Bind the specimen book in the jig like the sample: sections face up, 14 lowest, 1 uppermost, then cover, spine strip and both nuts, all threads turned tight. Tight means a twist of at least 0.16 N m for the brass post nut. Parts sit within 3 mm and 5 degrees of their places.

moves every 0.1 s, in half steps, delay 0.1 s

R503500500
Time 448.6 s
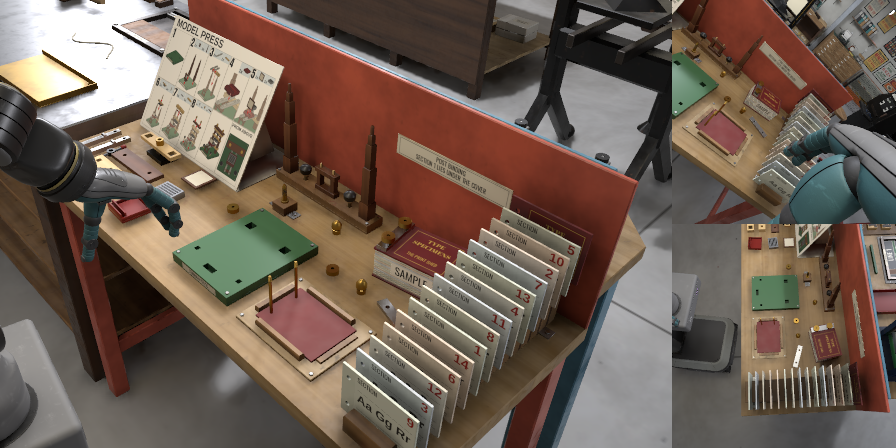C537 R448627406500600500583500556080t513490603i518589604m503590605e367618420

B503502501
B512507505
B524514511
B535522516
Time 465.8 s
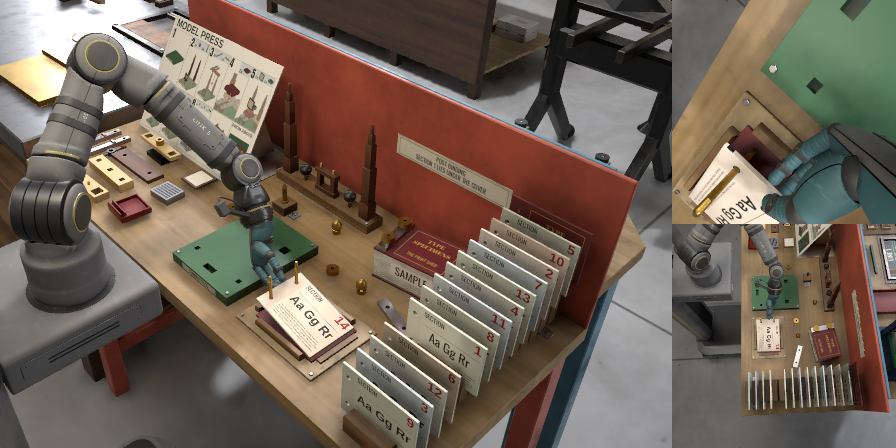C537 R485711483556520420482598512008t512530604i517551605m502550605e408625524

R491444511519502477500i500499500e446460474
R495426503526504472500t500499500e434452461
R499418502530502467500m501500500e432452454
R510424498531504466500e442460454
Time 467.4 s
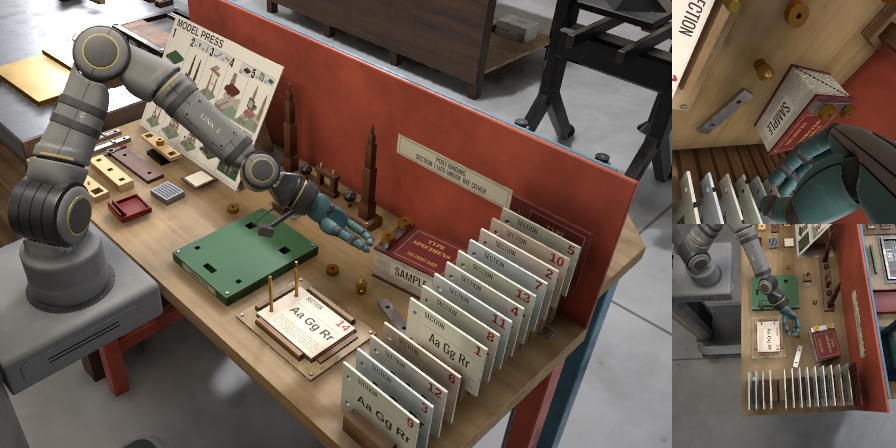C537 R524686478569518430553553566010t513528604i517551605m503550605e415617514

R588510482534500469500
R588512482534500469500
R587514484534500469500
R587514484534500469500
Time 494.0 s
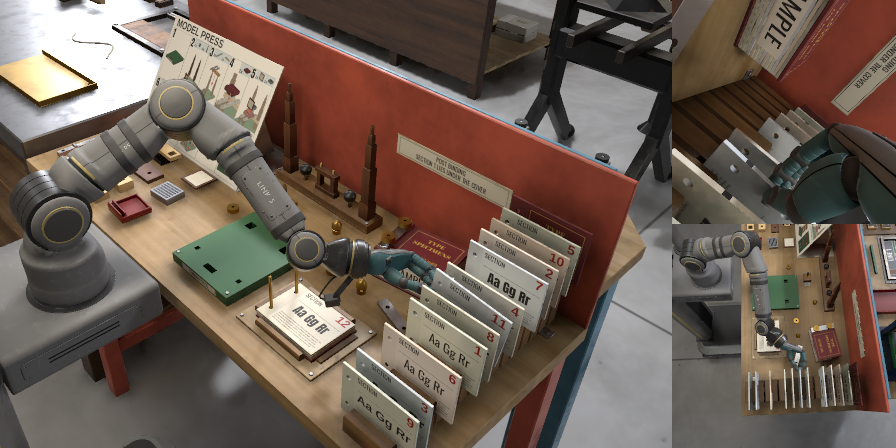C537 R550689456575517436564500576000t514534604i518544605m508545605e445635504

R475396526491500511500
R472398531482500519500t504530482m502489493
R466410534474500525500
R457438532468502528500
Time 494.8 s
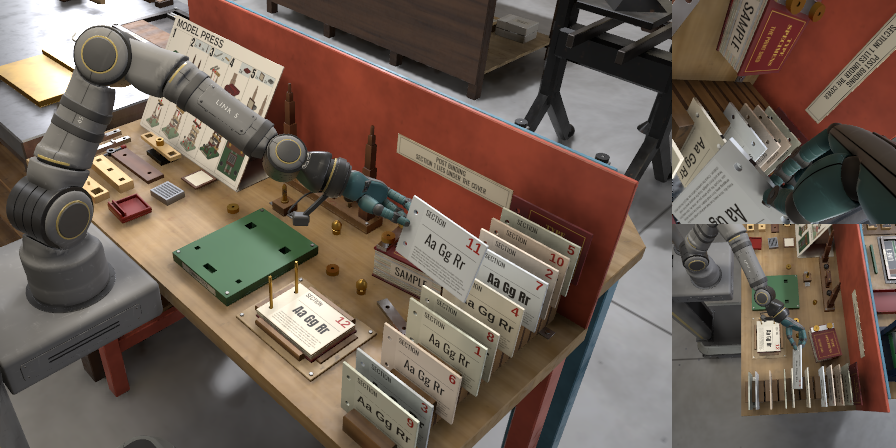C537 R537663466570518431561535572000t514534603i517545605m503544605e420611501

R429522526464502530500t503529483m501489493
R429522526464500530500
R430522525464500530500
R431526523466502531500
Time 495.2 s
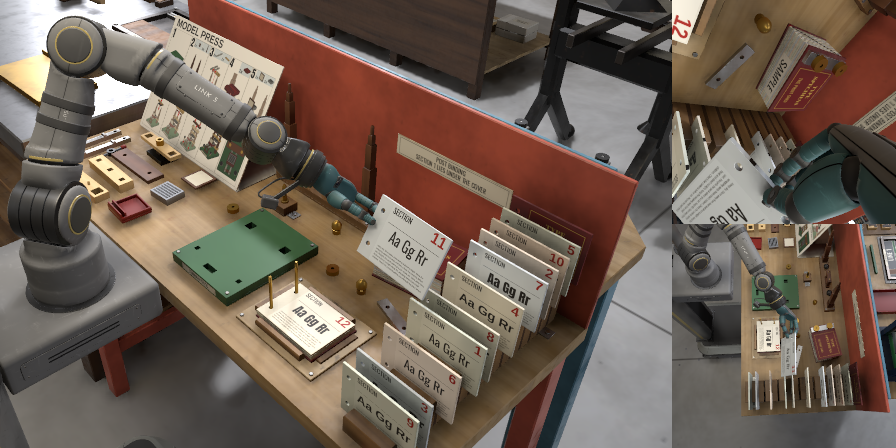C537 R523667471567516427552560561000t514534603i517545605m501543604e410609503

R436528520467502533500
R441532521469504534500
R445534519469502534500
R446536518469502534500
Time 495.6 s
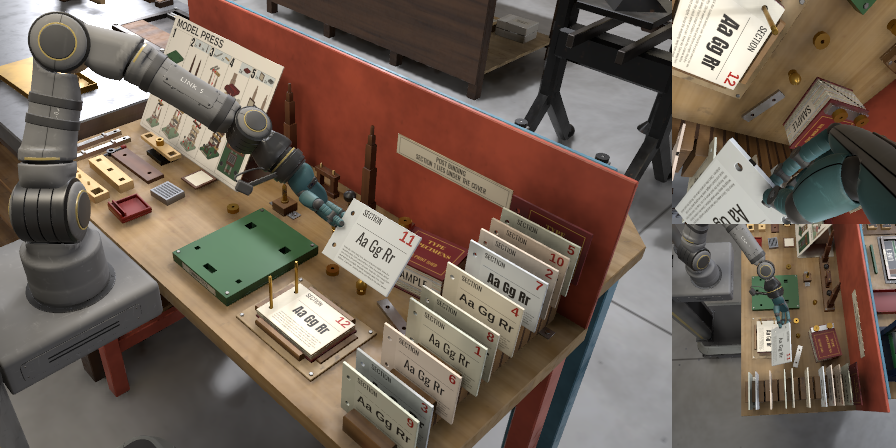C537 R511671474563514424538581546000t514534603i517545605m501543604e404607504

R447536516469502534500
R447536516469504534500
R447536516471504535500t502530483i499478487m503490495
R448536519471502535500
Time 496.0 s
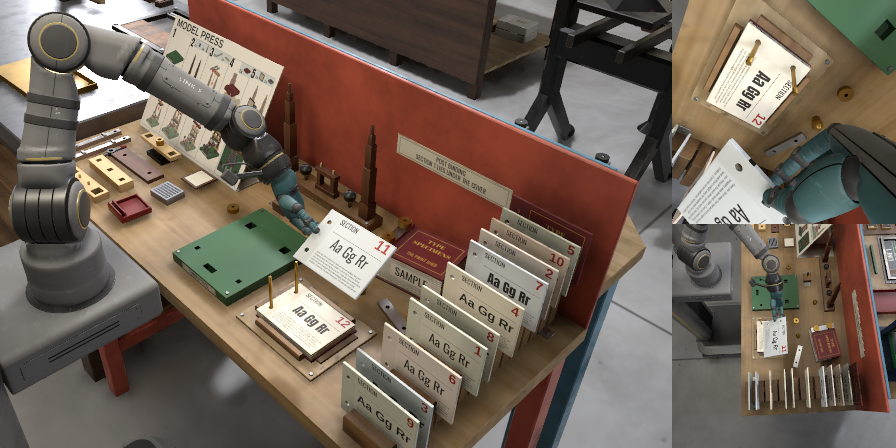C537 R501678477560511421519594528000t514534603i517545605m501543604e403608505

R449536517471502535500
R453542516472502531500
R459548512477502528500
R472556508485502518500
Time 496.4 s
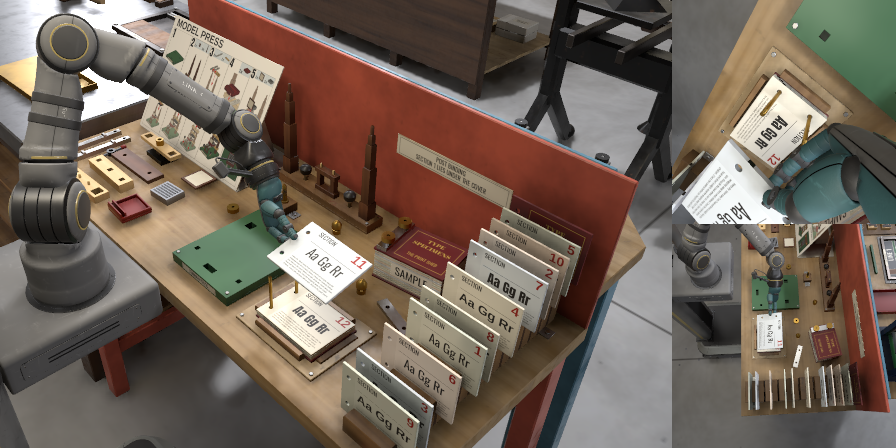C537 R491685481557509418499600509000t513533604i517544605m501543604e404610509

R486558504491502511500
R496550502
R500534500
R501518498
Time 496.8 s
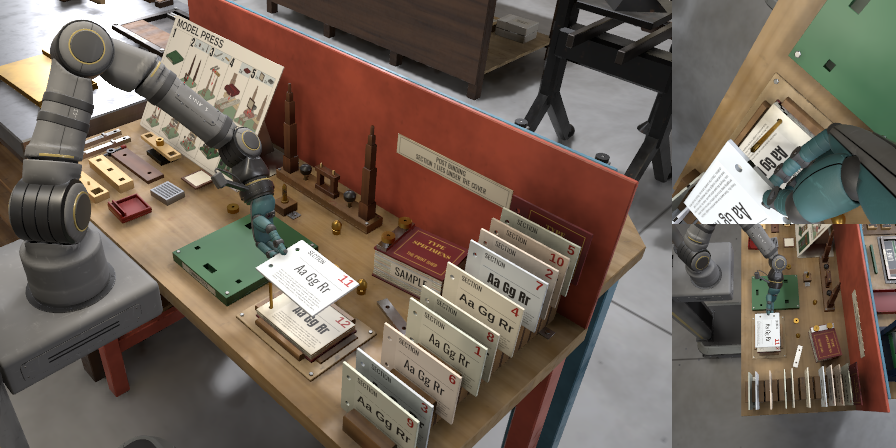C537 R487695482555507417490599501000t513533604i517544605m501543604e407616516

hold
Rt501531483m503490494
hold
hold
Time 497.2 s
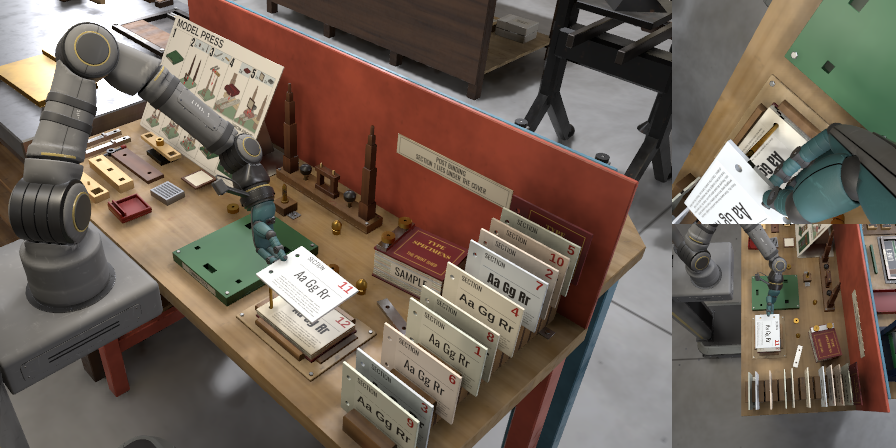C537 R487697482555507417490599502000t513533604i517544604m502543604e407617517

hold
R500502500497498500500
R498504499493498499500
R498506499488498498500
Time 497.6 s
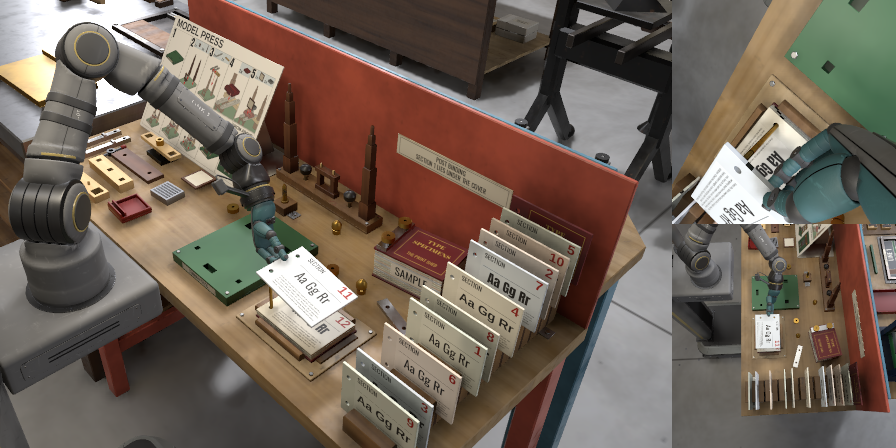C537 R487697482556506417490599501000t512532604i517543604m502543604e407618517

R498508499488498498500
R498510499491498498500
R498514499
R500514500t502532481i499480489
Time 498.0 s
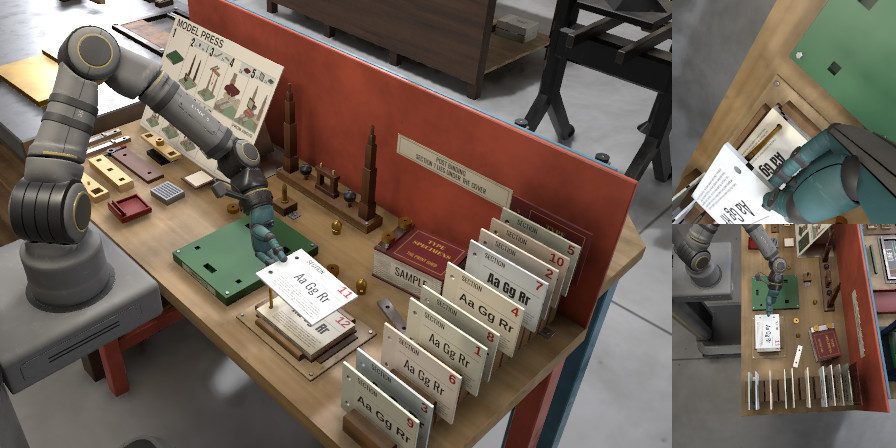C537 R487698481557501418491599495000t512532604i517543604m502543604e407620520

R501514498
R503510500
hold
hold
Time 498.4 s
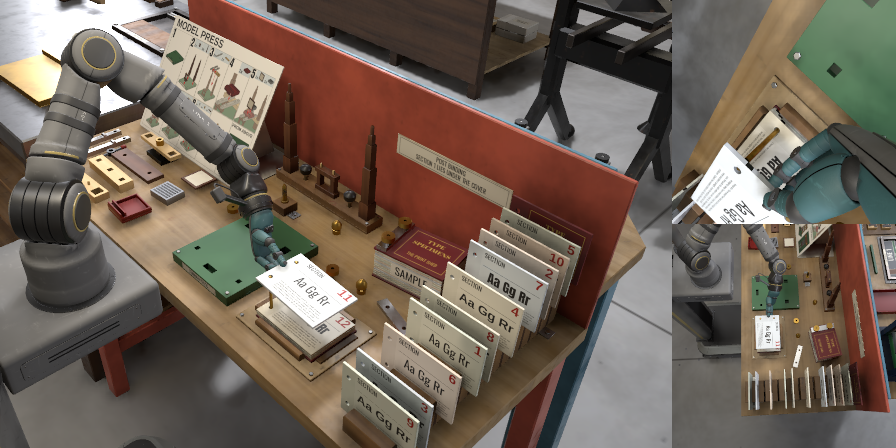C537 R487701481557500418491599494000t512533604i517544604m502543604e408622522

hold
R500512500503502500500
R500528500
R501544498506500499500
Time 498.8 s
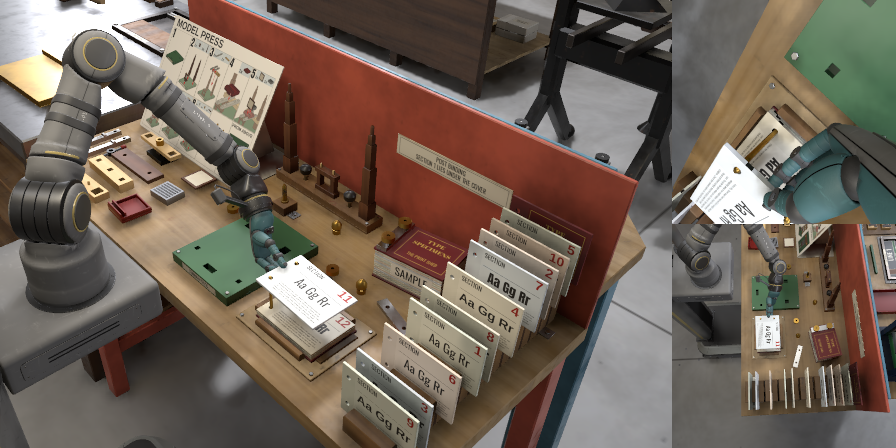C537 R487702482556501417491600495000t512533604i517544604m502543604e408622522

R501548498506500499500
R501544498506500499500
R500534500504500501500
R500520500
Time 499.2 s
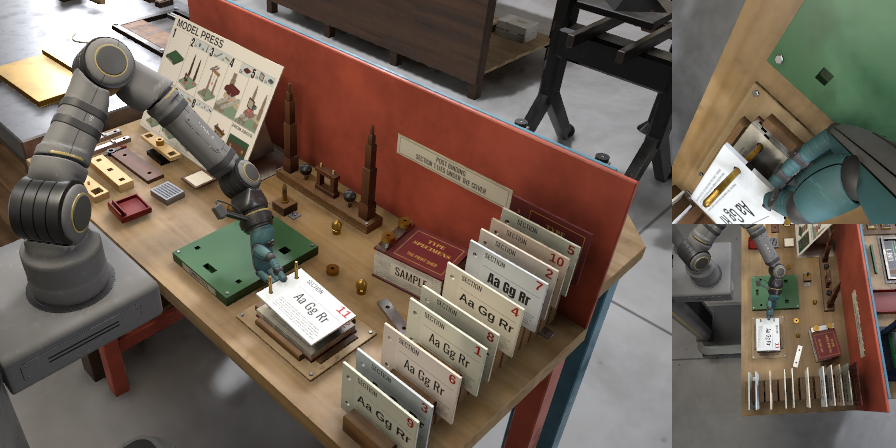C537 R487710481556503417492600498000t512533604i517544604m502543604e410627525

Rt506532482i499480489m502491495
hold
hold
hold
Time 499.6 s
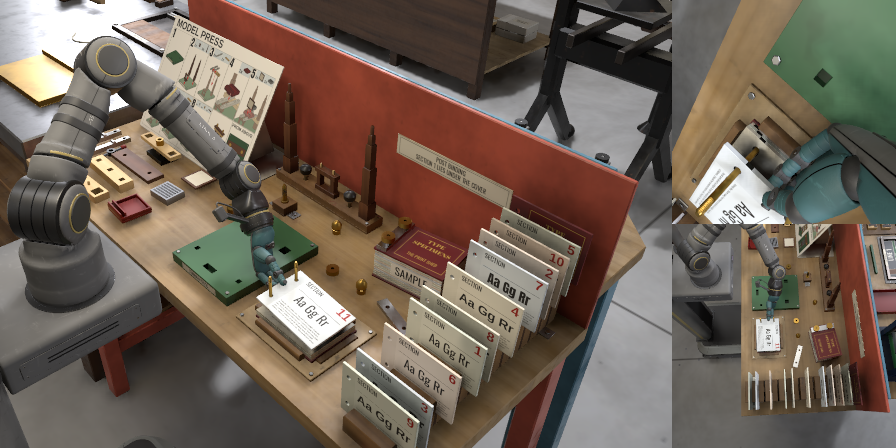C537 R487711481556507417490600502000t513532604i517543604m501542604e412626524

Rt502518493i500490496m502495498
Rt499500500i500499500m500500501
Rt500499500i500501500m500501500
Rt500499500i500502500m499502500
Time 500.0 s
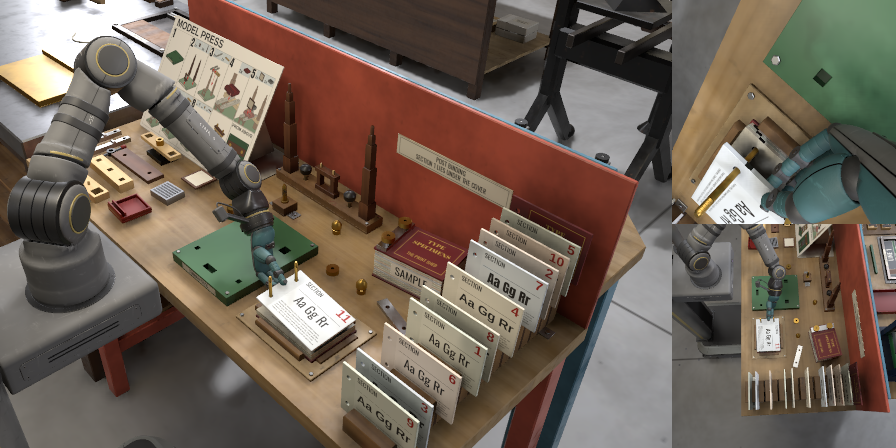C537 R487711481556507417490600502001t513530605i518544605m502543605e412626524

Rt500499499i500502499m499503499
Rt500498500i500503500m499503500
Rt500498499i499503500m499504500
Ri499502500
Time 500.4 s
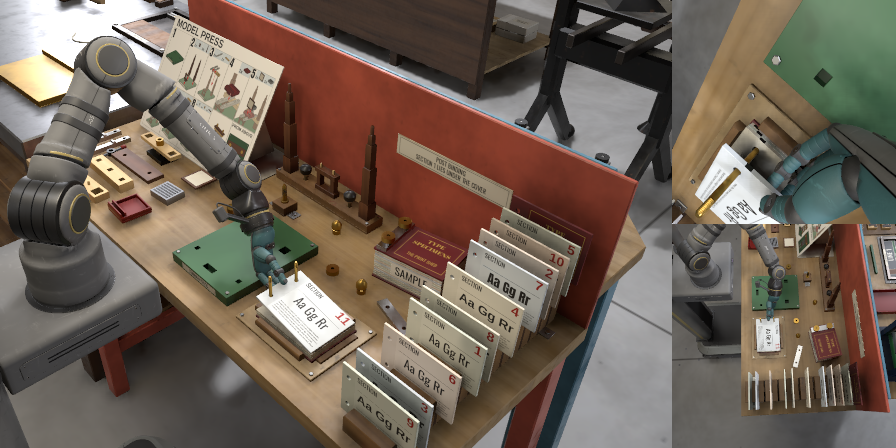C537 R487711481556508417490599502005t513528604i518547604m501544603e412626523

R499508504m499505501
R495508509m499506501
R490504515m499507501
R482498521495498496500m498507502e472510515
R481478526501498490500t500501500m498507502
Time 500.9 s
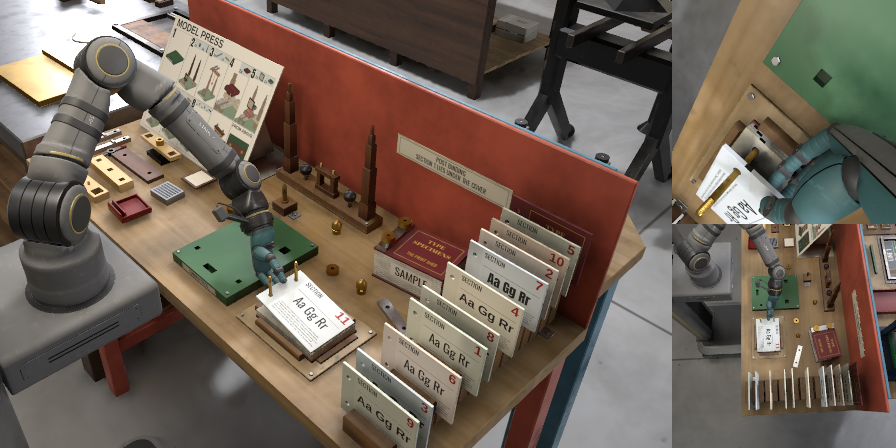C537 R487711481555507417491600502007t513527604i517548604m501545603e412626524

R484446523508498484500
R494414513518500476500m500502500
R503398503526500472500m502499500
R525408498530500470500t500500501i501501501
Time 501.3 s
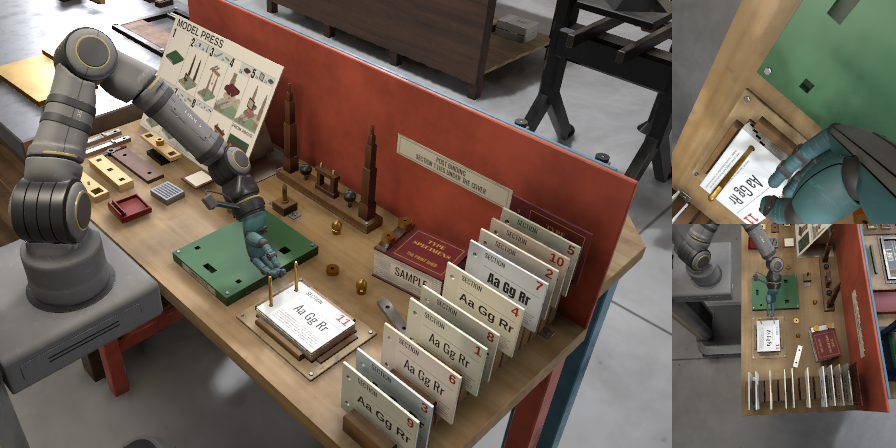C537 R484703485557507418499600508009t513528604i517548604m499552604e403620521

R556430495532498472500i501502501m503499501
R588454495533498473500
R609472494535498474500
R619482492535498474500
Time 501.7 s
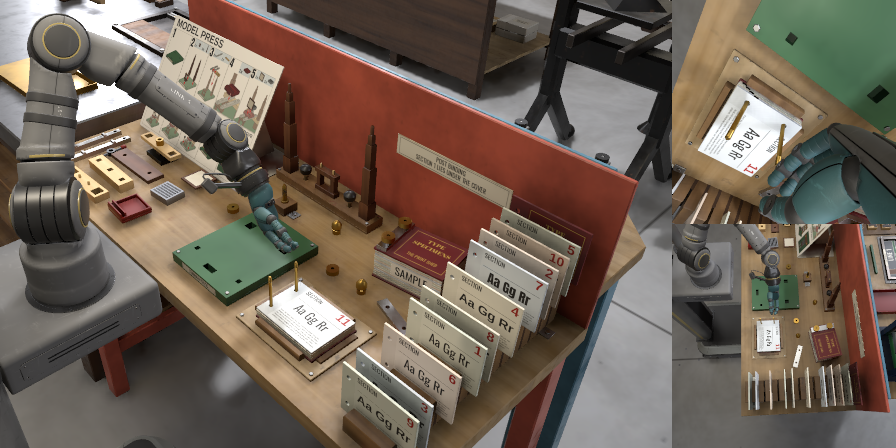C537 R492689485559513420516595528010t513528604i517550605m503551605e400612511

R623484490535496474500
R624486492535496474500
R623486493537496474500
R622486495537496474500
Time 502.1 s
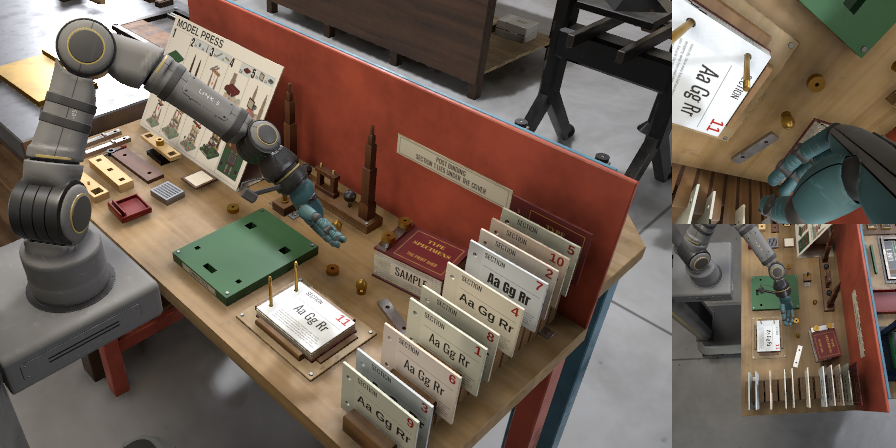C537 R514686484562520425530583547010t513528605i518550605m503551605e412613509

R617488494536496473500
R609490497534496471500
R597494500531500469500
R586496506530502467500
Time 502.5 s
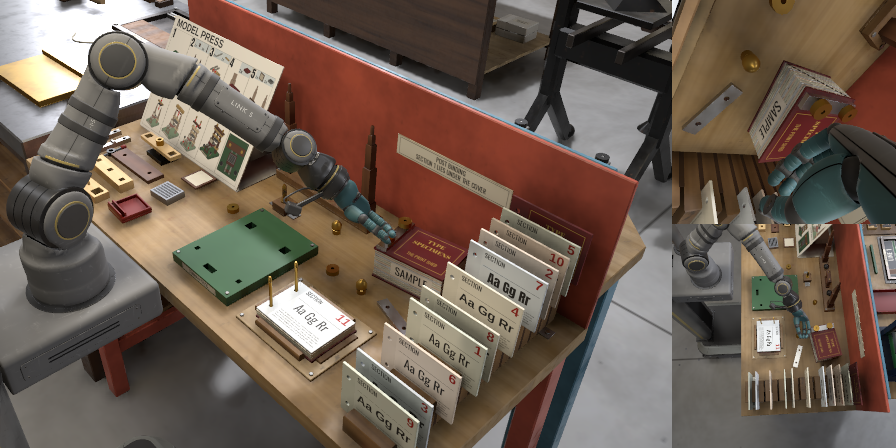C537 R535684483567526431542564564010t513528605i518550605m503551605e426616504

R579500509529502465500
R576500509529502465500
R575502507529504465500
R575502510528504466500
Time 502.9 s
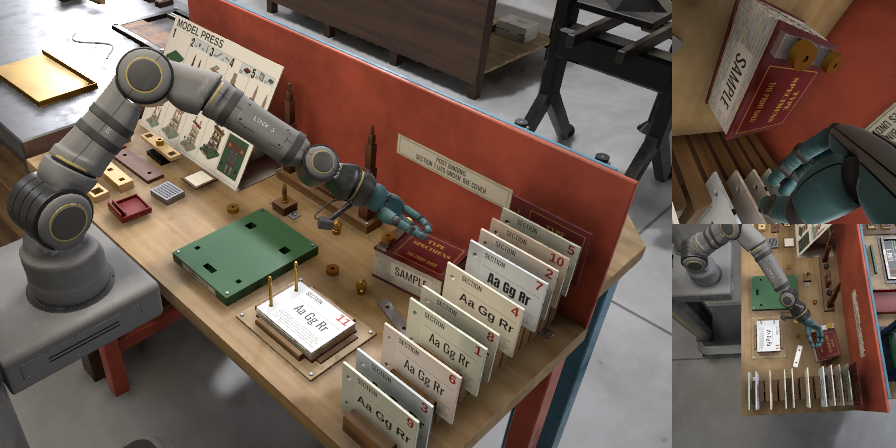C537 R551683484572523434555539574010t513528605i518550605m503551605e436627508

R575502510528504466500
R573500509527504468500
R570500504526504469500
R560502500522502474500
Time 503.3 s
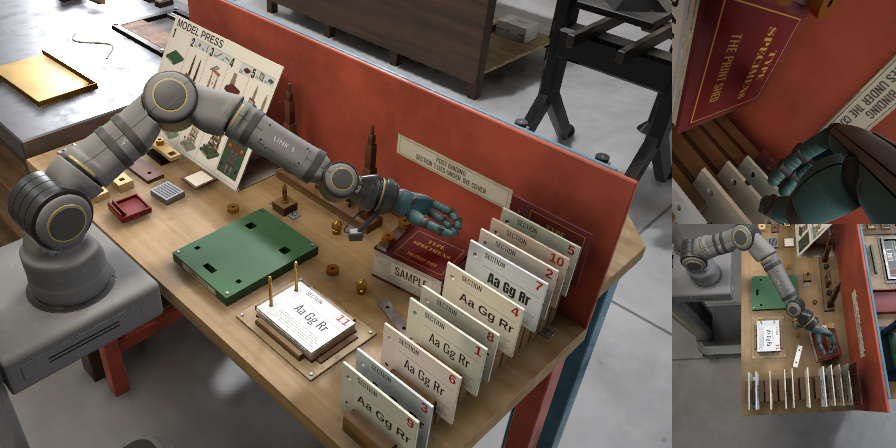C537 R563683486574520435562516576010t513528605i518550605m503551605e442637510

R542504496513500482500
R525502495508500491500
hold
R504500498501500498500
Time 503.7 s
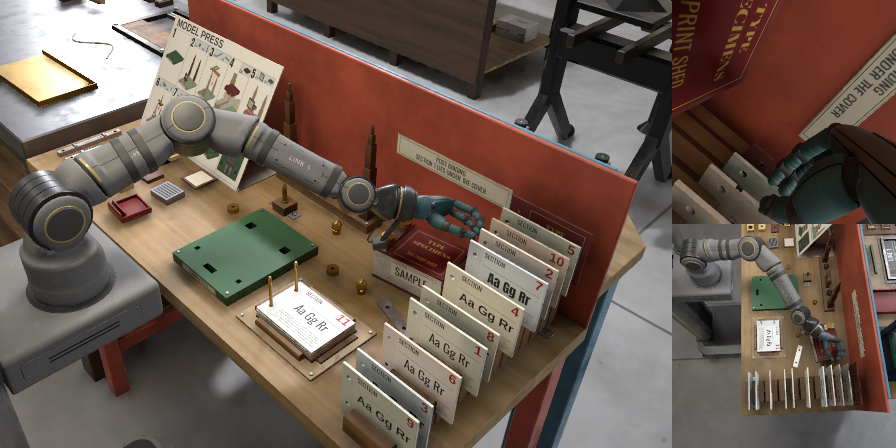C537 R572683486575518437564501577010t513528605i518550605m503551605e448646509

hold
hold
hold
R508500491
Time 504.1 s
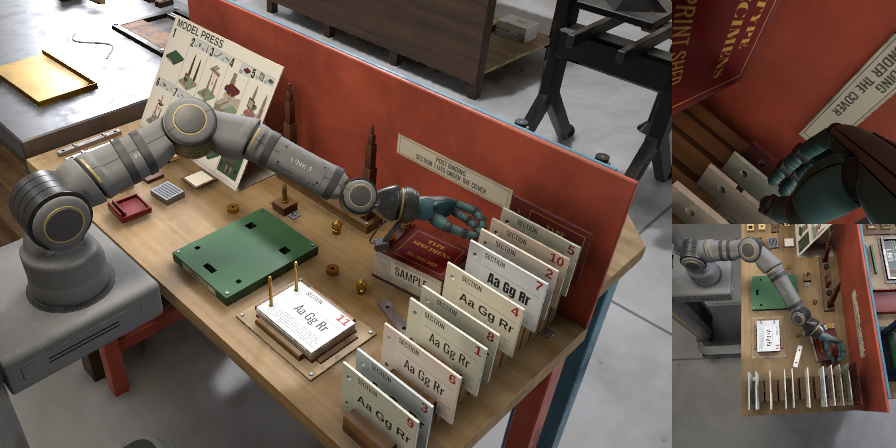C537 R572683485575517437564500577010t513528605i518550605m503551605e448647509

R514498483
R521498478
R519498480
R517500483
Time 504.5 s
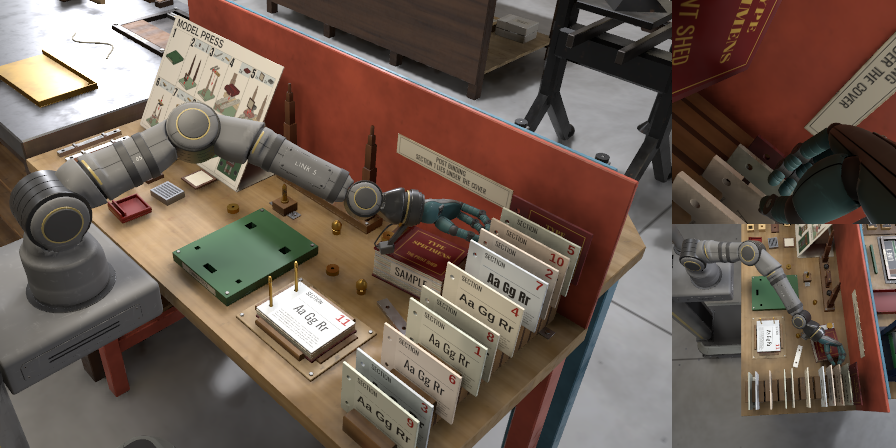C537 R575683483575517437564500576010t513528605i518550605m503551605e450648506

R513500485
hold
hold
hold
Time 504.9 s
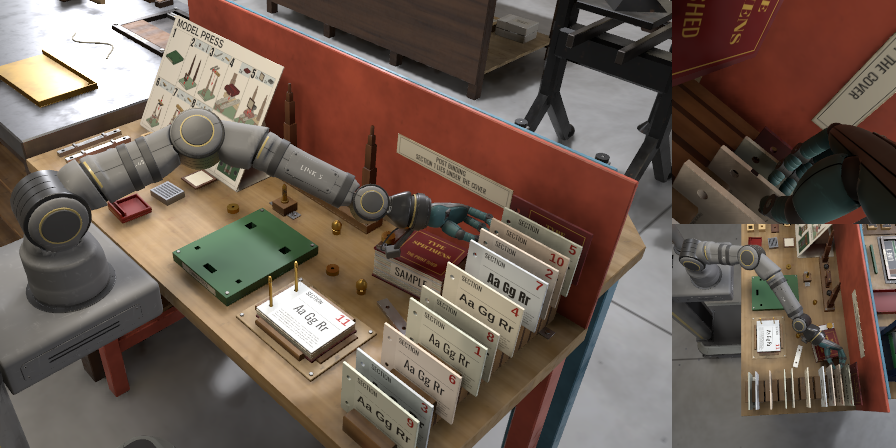C537 R577683480575517437564500577010t513528605i518550605m503551605e452649503

Rt500503500i500497500m500497500
Rt500505500i500495500m500495500
Rt500505500i500495500m500495500
Rt500505500i500494500m500495500
Rt501506498i500495499m501498499
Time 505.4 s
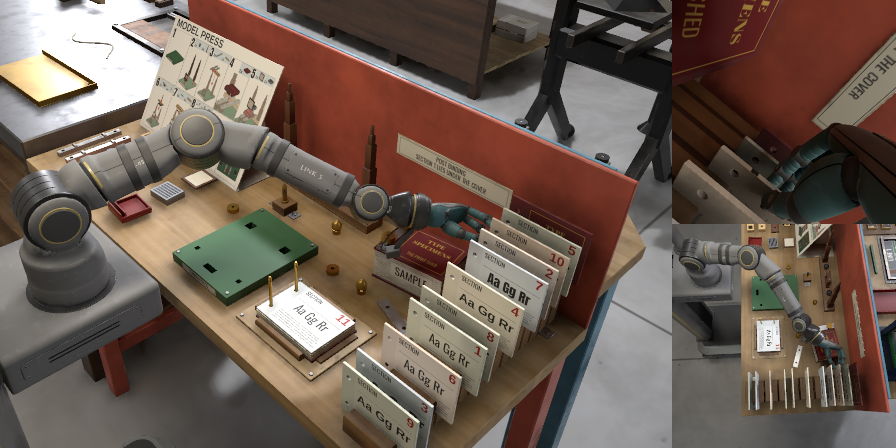C537 R577683480575517437564500577002t513531605i518546606m503546606e452649503

Rt502519492i499488494m501494497
Rt504531483i498481489m501491494
Rt505533480i498479487m501489493
R500498500i498478487m501488493
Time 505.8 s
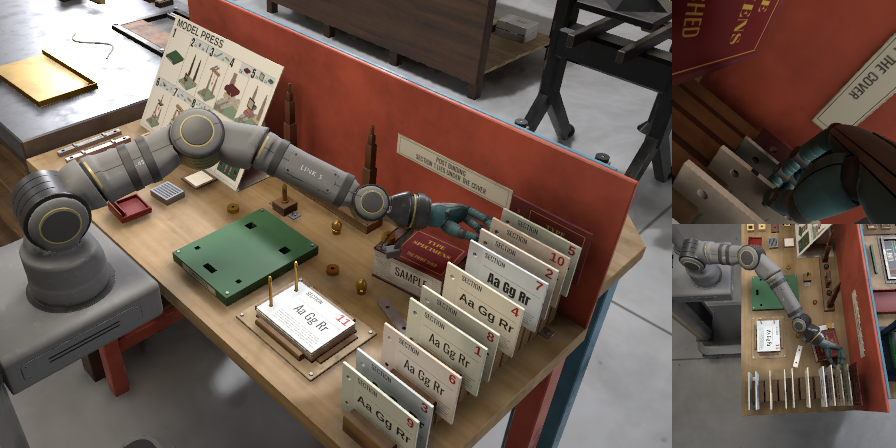C537 R577683480575517437564500577000t513534604i518545605m504545605e452649503

R499488502
R497474503
R492448509m497487493
R487426513
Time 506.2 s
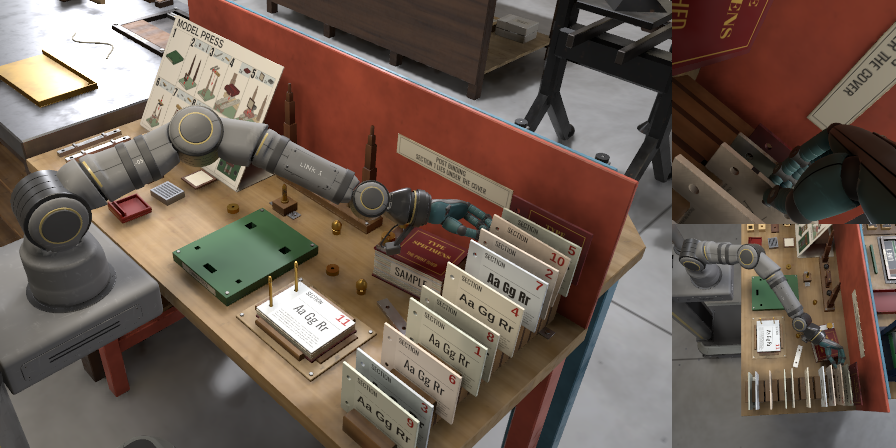C537 R577681481575517437564500577000t514534604i518545605m507545605e451647503

R482406519497500503500
R478398523492500506500
R474398528484500516500
R468408528476502522500
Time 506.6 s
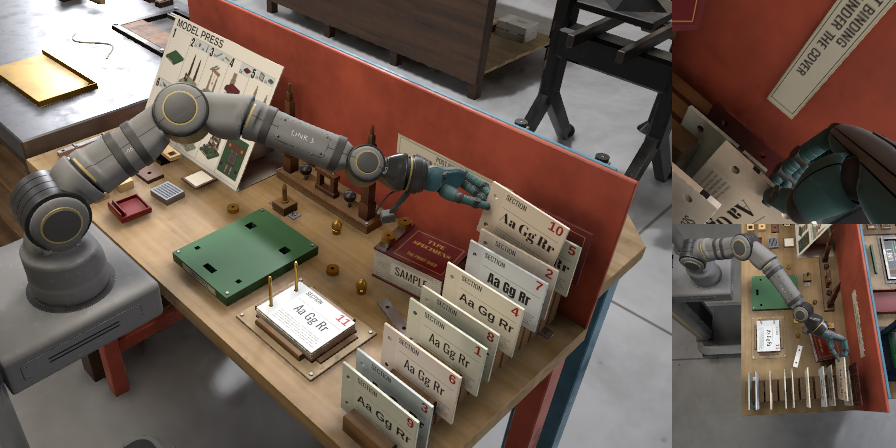C537 R573662485575518436564506577000t514534604i518545605m507545605e445633502

R454430521470502527500
R435458516467502527500
R414492506467502527500
R398516501465502526500
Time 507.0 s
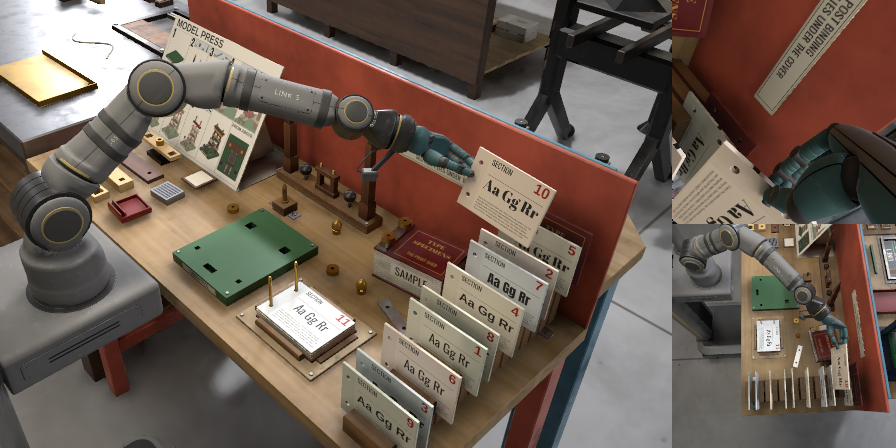C537 R564653488572517432562528573000t514534604i518545605m507545605e439624499

R390532494464502527500
R387538492464502527500
R386538490464502527500
R387538492464504525500t505531482m498486492
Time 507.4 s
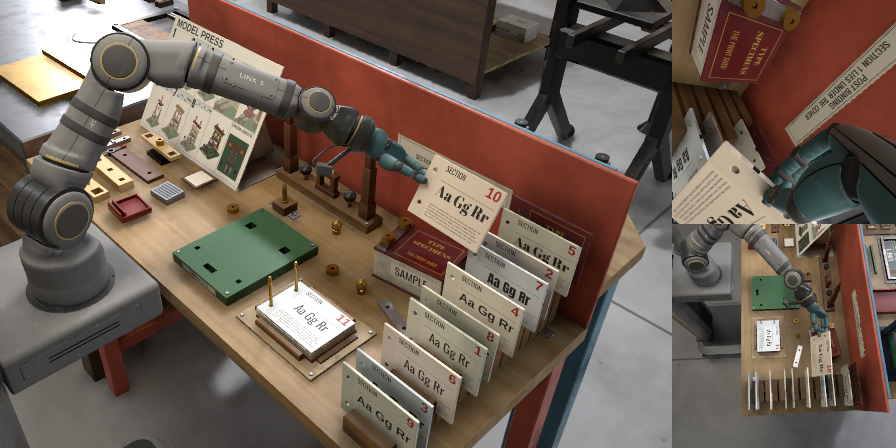C537 R545658487569513429556553564000t514534604i518545605m507545605e425616504

R393538491465504526500e428490531
R403538492467504527500
R414540491469504531500m502490495
R424540491470504533500t505532481m502493496
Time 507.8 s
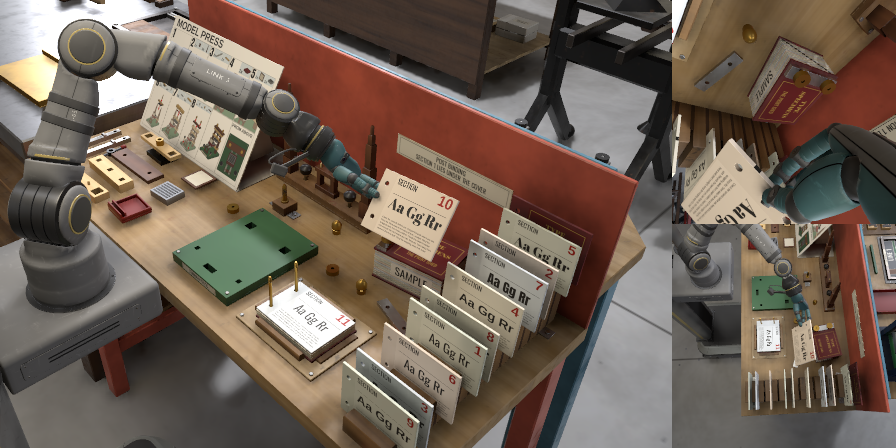C537 R524666486566509425544576548000t514534604i518545605m502543604e410612509

R430540491472506534500
R431540492472506534500t504532481m501491495
R431542492472506534500
R431542492472504534500
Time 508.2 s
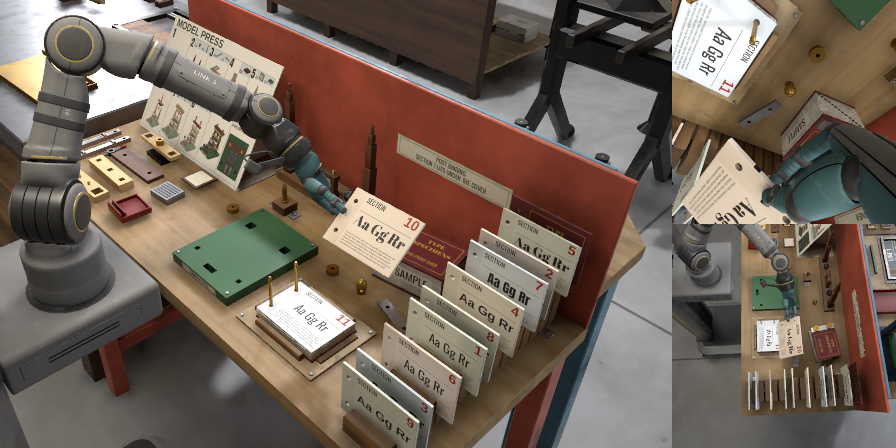C537 R512672484563508423530589534000t515534604i518545605m503544605e407611508

R431542492472504534500
R431540492472504534500
R431540492472506534500
R433542493472504534500
